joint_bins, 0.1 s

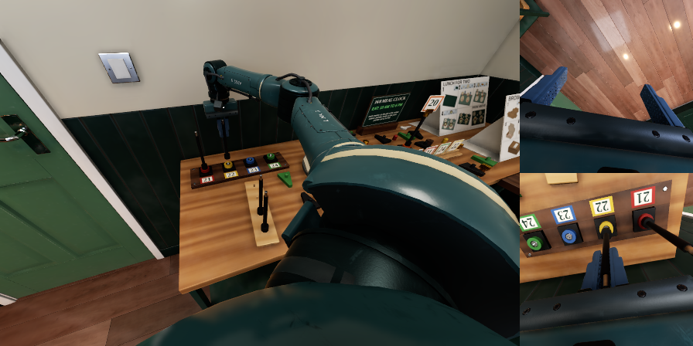R joints 97 50 -94 48 -87 94 -149, 563 -478 183, 0 1 -100, 53 85 1, 11. L joints -30 79 55 122 95 -115 32, 291 438 221, 0 0 -100, -12 99 0, 110. Torso joints 365. Base. Head -53 40. Camera 81 -68 502, 46 -61 -64, -80 -60 0

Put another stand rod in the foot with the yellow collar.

125 128 128 127 128 125 127 0 128 128 128 128 128 128 128 255 128 128 128 128 128 128
